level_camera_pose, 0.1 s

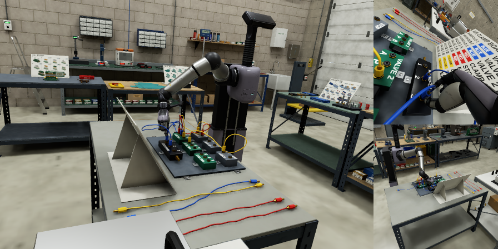R -65 411 1204, 17 99 -2, -13 0 -99, 13, tips 12 22 104, 13 57 105, 5 37 61, -8 34 55. Base. Camera 503, 2 29 96, 100 -8 0
R484603551517599498487500401013t500500500i500500500m500500500r500500500 B500500500

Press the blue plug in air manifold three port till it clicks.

R484603551517599498487500401008t500507500i500495500m500500501
